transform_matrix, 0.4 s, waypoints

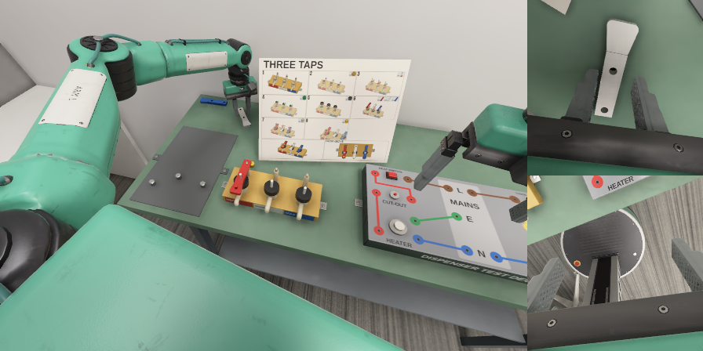R 396 -155 288, 0 0 -100, 0 -100 0, 110. L 730 408 32, -1 -1 -100, -71 71 0, 35. Base. Head 25 52. Camera 124 32 548, 55 26 -79, 43 -90 0
right matrix: 1.000 -0.001 -0.002 0.396 -0.001 -1.000 -0.001 -0.155 -0.002 0.001 -1.000 0.288; gripper: 0.110
left matrix: -0.708 -0.706 -0.009 0.730 -0.706 0.708 -0.007 0.408 0.011 0.002 -1.000 0.032; gripper: 0.035
base: 0.000 0.000 0.000
head: 0.441 0.908

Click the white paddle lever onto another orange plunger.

right matrix: 1.000 -0.001 -0.001 0.395 -0.001 -1.000 0.000 -0.155 -0.001 0.000 -1.000 0.288
left matrix: -0.713 -0.701 -0.004 0.733 -0.701 0.713 -0.004 0.408 0.006 0.000 -1.000 0.031
base: 0.000 0.000 -0.001
head: 0.435 0.904
